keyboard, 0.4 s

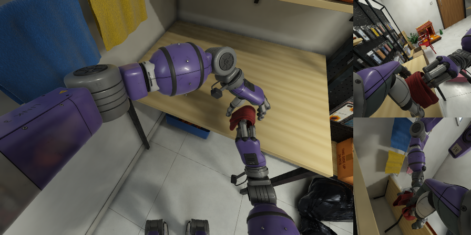R 225 446 257, 20 1 98, -56 -82 12, 1, tips 8 39 123, 23 50 126, 6 60 124, -10 43 56. L 229 436 283, 12 99 -8, -97 14 18, 84, tips 15 3 125, 21 -96 126, 4 -96 126, -13 -97 121. Base. Head 0 58. Camera 1332, 0 85 53, 100 0 0

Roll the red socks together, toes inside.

R> x1 L> r3 x28 thumb 0 -14 0 index 0 15 0 middle 0 16 0 ring 0 17 0
